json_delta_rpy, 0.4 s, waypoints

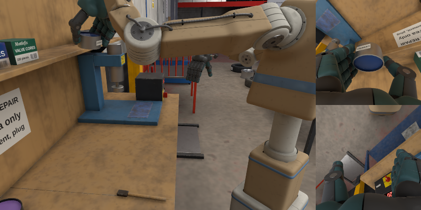R 661 -242 228, 0 0 -100, 0 100 0, 156, tips 0 -96 181, 43 93 184, 14 93 184, -14 93 184, -43 93 184. L 600 548 534, 50 12 -86, -26 97 -1, 78, tips 0 55 180, 43 -50 183, 14 -50 183, -14 -50 183, -43 -50 183. Camera -265 893 596, 72 -58 -38, -63 -78 -1

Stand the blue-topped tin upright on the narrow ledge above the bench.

{"right": {"position": {"x": 1.6, "y": 0.8, "z": -0.9}, "rotation": {"roll": 0.0, "pitch": 0.1, "yaw": 0.0}}, "left": {"position": {"x": 65.9, "y": 63.2, "z": 4.6}, "rotation": {"roll": -0.2, "pitch": 1.8, "yaw": 0.6}, "grip": 0.41, "thumb": {"thumb_x": 0.0, "thumb_y": -15.0, "thumb_z": -1.6}, "index": {"index_x": 0.0, "index_y": 7.8, "index_z": -0.1}, "middle": {"middle_x": 0.0, "middle_y": 7.8, "middle_z": -0.1}, "ring": {"ring_x": 0.0, "ring_y": 6.8, "ring_z": -0.9}, "little": {"little_x": 0.0, "little_y": 6.8, "little_z": -0.9}}}
